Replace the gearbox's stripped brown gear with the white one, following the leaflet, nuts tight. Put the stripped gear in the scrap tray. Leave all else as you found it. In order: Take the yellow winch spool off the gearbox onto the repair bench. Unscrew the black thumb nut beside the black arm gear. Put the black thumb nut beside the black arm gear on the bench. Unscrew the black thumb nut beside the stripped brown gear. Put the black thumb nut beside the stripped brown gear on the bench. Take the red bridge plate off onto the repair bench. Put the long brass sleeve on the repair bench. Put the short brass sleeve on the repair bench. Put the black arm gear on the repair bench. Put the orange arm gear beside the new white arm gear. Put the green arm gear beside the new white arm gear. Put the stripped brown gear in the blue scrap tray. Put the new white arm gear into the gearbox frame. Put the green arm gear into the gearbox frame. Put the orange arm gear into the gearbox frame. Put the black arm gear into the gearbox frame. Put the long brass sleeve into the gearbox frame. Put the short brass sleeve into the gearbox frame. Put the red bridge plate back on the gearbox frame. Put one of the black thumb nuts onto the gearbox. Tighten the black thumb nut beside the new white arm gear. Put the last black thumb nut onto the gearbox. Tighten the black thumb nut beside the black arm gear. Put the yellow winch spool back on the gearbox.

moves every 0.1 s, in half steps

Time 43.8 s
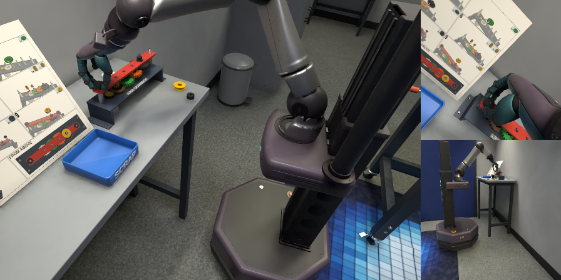C543 R438606408500600500403500526018t516529624i524562626m506564625r490542556l478541551e543546452

Rt500496500i500504500m500505500
Rt499493500i500510500m500508500r500499502l501500501
Ri500508500m500505500r500499504l500500503
Rt500497500l501499503
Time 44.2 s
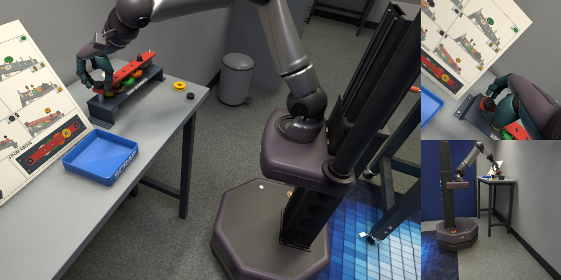C543 R438606408500600500403500526033t515523624i524571625m506571625r490541559l478541553e543546452

Ri499501500r500499506l501498506
hold
Rr500500504l501499504
R500496502500510500500r500500502l500500502
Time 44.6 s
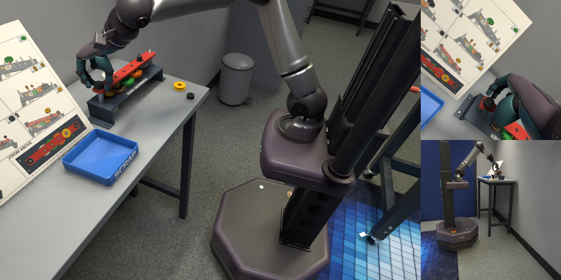C543 R438606408500600500403500526033t515523624i523571625m506571625r490540565l479539559e543546452

R499494506500526500500
R495494524500528500500r500500501
R491496545e473522506
R476498550e462534514
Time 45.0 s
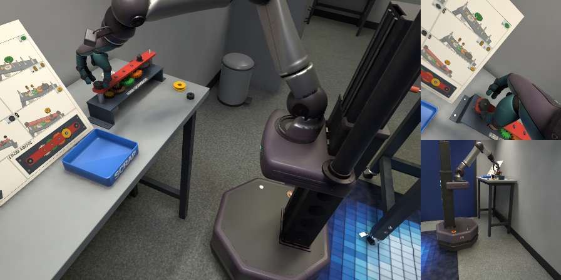C543 R436605412500600500407500538034t515521624i523571625m506571625r490540566l479539560e542545450

R455500538t499501500e442548508
R447500503t500502500
R454500467t500502500
R487500446t502502500
